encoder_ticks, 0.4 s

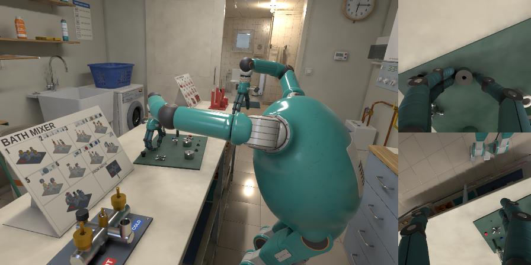R joints 138 93 -81 130 123 -96 -20, 345 -239 201, 0 -1 -100, 4 100 -1, 126, tips 0 -75 146, 12 74 147, -12 74 147. L joints 110 41 -74 58 -90 91 -47, 639 129 29, -1 2 -100, 2 -100 -2, 40, tips 0 29 146, 12 -27 147, -12 -28 147. Torso joints 402. Base. Camera -151 974 501, 50 -80 -33, -84 -54 5
3614,3107,1126,3530,3444,954,1822,126,0,-75,146,12,74,147,-12,74,147,3295,2509,1208,2711,1028,3088,1508,40,0,29,146,12,-27,147,-12,-28,147,402,0,0,2048

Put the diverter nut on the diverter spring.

3614,3107,1126,3530,3444,954,1822,126,0,-75,146,12,74,147,-12,74,147,3293,2508,1207,2711,1027,3085,1508,24,0,21,146,12,-18,147,-12,-18,147,402,0,0,2048
